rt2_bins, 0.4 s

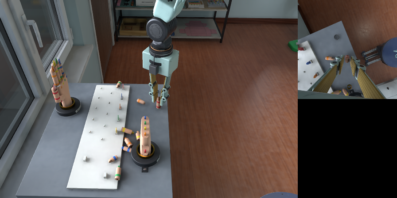R 709 -376 838, 0 0 -100, -86 51 0, 29. Base. Camera 741 404 1544, 1 -74 -67, -100 -2 1

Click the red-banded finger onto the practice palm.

0 128 128 126 128 128 128 255 128 128 128
